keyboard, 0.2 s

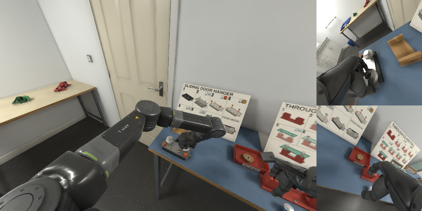R 405 443 173, -1 100 0, 68 1 74, 56, tips 15 11 124, 24 82 125, 6 82 125, -10 40 66, -21 39 59. L 149 538 398, 0 100 1, 95 0 -31, 13, tips 17 -27 106, 17 -66 108, 6 -43 74, -10 -40 66, -22 -39 60. Base. Camera 579, -1 54 84, 100 1 0

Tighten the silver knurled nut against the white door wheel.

L> e3 x5 thumb 0 2 0
